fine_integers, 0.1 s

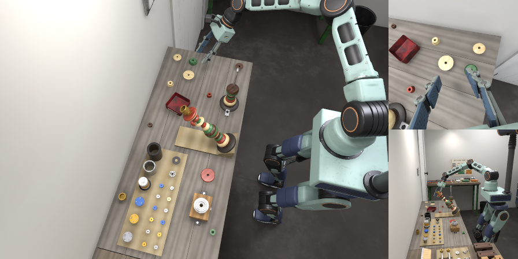R 585 -363 103, 45 29 -85, 52 -85 -2, 59. Base. Camera 443 466 1077, 9 -42 -91, -97 -23 1
58544,-36291,10315,-27624,-7727,-7920,5917,0,0,0

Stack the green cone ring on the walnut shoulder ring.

61776,-38116,7515,-28321,-6397,-8149,5916,2,-8,1
